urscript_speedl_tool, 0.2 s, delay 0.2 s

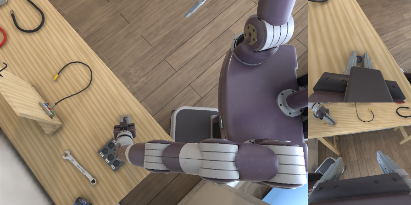R 115 689 580, -61 73 -31, -60 -17 78, 94. L -131 977 154, -10 67 73, 99 0 13, 20. Camera 995, 1 97 23, 100 -1 0

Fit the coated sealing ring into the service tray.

speedl(in_tool([-0.001, 0.001, 0.001, 0.00, 0.00, 0.00]), a=5) # right
rq_move(0) # right
speedl(in_tool([-0.029, -0.076, -0.176, 0.12, -0.01, -0.11]), a=5) # left
rq_move(208) # left
